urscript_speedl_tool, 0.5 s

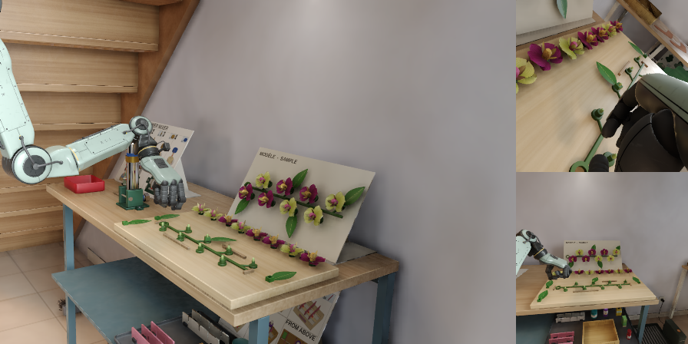R -253 407 1422, 0 100 -1, 74 -1 -67, 13, tips 22 34 129, 24 79 130, 8 53 89, -14 48 79. Camera 481, 1 19 98, 100 -5 0

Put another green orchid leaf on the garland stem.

speedl(in_tool([0.014, -0.142, 0.000, 0.00, 0.01, -0.45]), a=5)
rq_move(227)
set_thumb([0.000, 0.000, 0.000])
set_index([0.000, 0.000, 0.000])
set_middle([0.000, 0.000, 0.000])
set_ring([0.000, 0.000, 0.000])
